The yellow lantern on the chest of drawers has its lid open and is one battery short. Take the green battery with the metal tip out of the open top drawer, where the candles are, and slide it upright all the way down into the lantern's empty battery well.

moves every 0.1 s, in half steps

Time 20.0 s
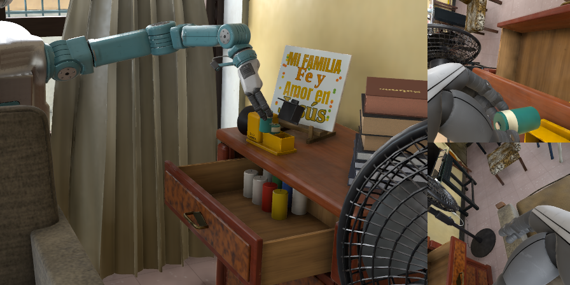C517 R369561610590535526510542410096t515488623i521606624m504606625e281567574 L538604660549586512499487599025t516474624i521434625m504434625e465566726

L540500513501528498500
L537504516501526498500
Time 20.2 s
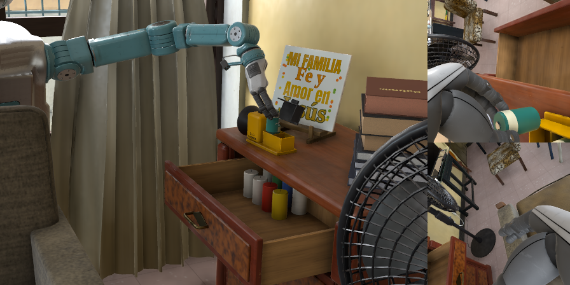C517 R369562610590535526510542410096t515488623i521606624m504606625e281567574 L542604661550586507509487599025t515474624i521434625m504434625e465566722

L534508517500522500500
L530508516500520500500
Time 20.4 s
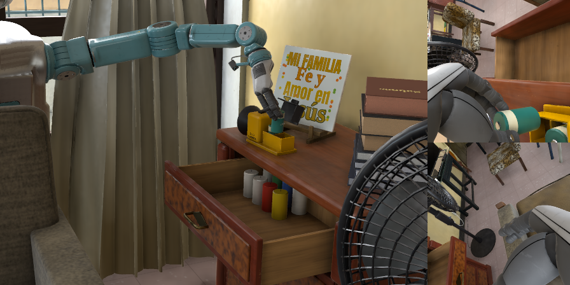C517 R369561610590535526510542410096t515488623i521606624m504606625e281567574 L546605663550586503517487598025t515474624i521434625m504434625e466566718

L523506512501516498500
L515504511501510498500
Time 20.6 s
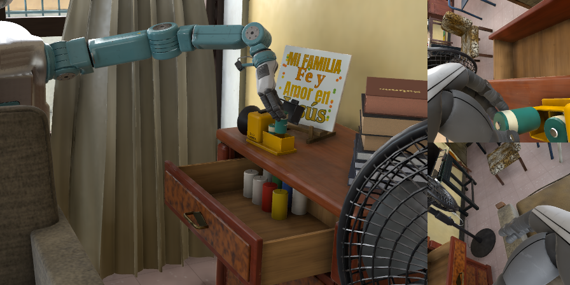C517 R369562610590535526510542410096t515488623i521606624m504606625e281567574 L548606664551586500522487597025t515474624i521434625m504434625e467567713

L508502506
L504500502500502500500
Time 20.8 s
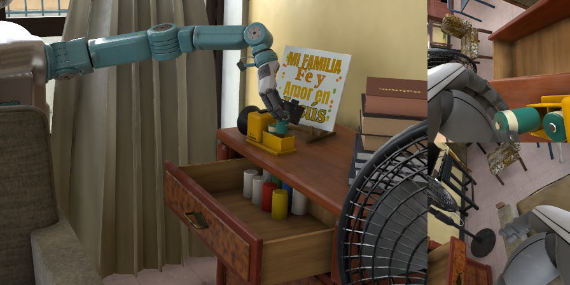C517 R369561610590535526510542410096t515488623i521606624m504606625e281567574 L549606665551586499523487596025t515474624i521434625m504434625e467567711

hold
hold
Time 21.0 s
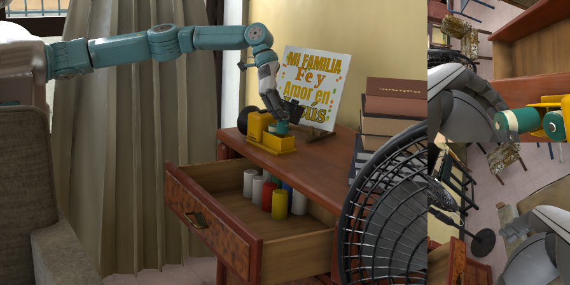C517 R369561610590535526510542410096t515488623i521606624m504606625e281567574 L549606665551586499524487596025t515475624i521434625m504434625e467567710

hold
L501500503500504500500
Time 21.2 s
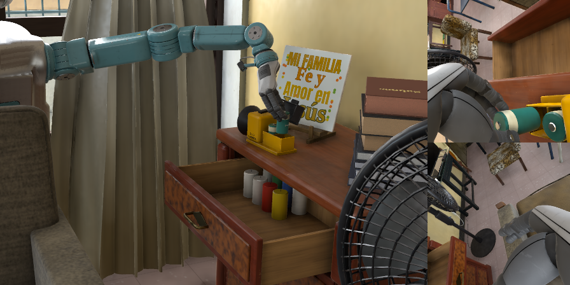C517 R369561610590535526510542410096t515488623i521606624m504606625e281567574 L549606665551586499524487596025t515474624i521434625m504434625e467567710

L502502505498508499500
L503504503499508497500
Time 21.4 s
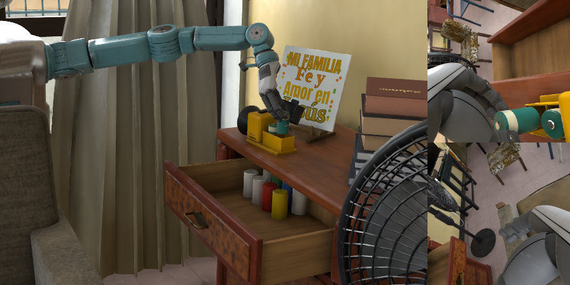C517 R369562610590535526510542410096t515488623i521606624m504606625e281567574 L549607665551586497527488596025t515474624i521434625m504434625e467568709

L503504503499508497500
L501506503
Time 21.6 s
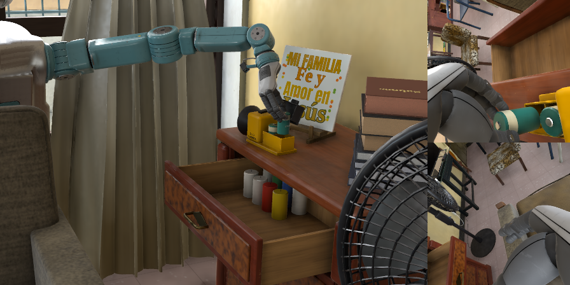C517 R369561610590535526510542410096t515488623i521606624m504606625e281567574 L549607665552585495529488595025t515475624i521434625m504434625e467568708

L499508502
L499510502
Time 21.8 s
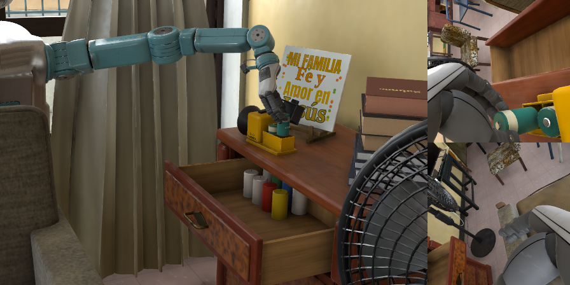C517 R369562610590535526510542410096t515488623i521606624m504606625e281567574 L549608666552585495529488595025t515474624i521434625m504434625e467569709

L500510500
L501510498
